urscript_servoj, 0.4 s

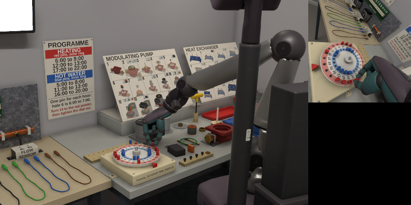R joints -48 -8 -11 125 24 30 -41, 317 262 79, 0 0 -100, 50 87 0, 0, tips 15 36 124, 16 56 125, 7 45 63, -10 42 56, -22 41 51. Torso joints 533. Base. Camera -823 703 585, 89 -35 -28, -36 -93 1
servoj([-0.8364, -0.1433, -0.1882, 2.1842, 0.4254, 0.5320, -0.7106])
rq_move(255)
set_thumb([0.015, 0.036, 0.124])
set_index([0.016, 0.056, 0.125])
set_middle([0.007, 0.045, 0.063])
set_ring([-0.010, 0.042, 0.056])
set_little([-0.022, 0.041, 0.051])
set_torso([0.533])
set_base([0.000, 0.000, 0.0000])

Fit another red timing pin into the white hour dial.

servoj([-0.8385, -0.1395, -0.1885, 2.1905, 0.4314, 0.5221, -0.7160])
set_thumb([0.016, 0.046, 0.121])
set_index([0.018, 0.046, 0.121])
set_ring([-0.011, 0.042, 0.056])
set_little([-0.021, 0.041, 0.051])
